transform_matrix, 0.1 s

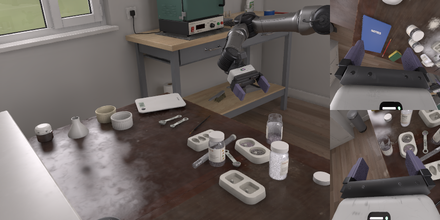R 382 -299 921, 17 86 -49, 97 -23 -6, 94. L 615 389 1006, 7 -4 -100, 30 -95 6, 94. Base. Camera 1231 409 1345, -50 -77 -40, -81 58 -9
right matrix: 0.165 0.972 0.167 0.382 0.465 -0.226 0.856 -0.299 0.870 -0.064 -0.489 0.921; gripper: 0.094
left matrix: 0.951 0.300 0.075 0.615 0.303 -0.952 -0.038 0.389 0.060 0.059 -0.996 1.006; gripper: 0.094
base: 0.000 0.000 0.000

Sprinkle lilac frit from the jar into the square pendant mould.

right matrix: 0.094 0.986 0.134 0.388 0.355 -0.159 0.921 -0.282 0.930 -0.039 -0.365 0.901
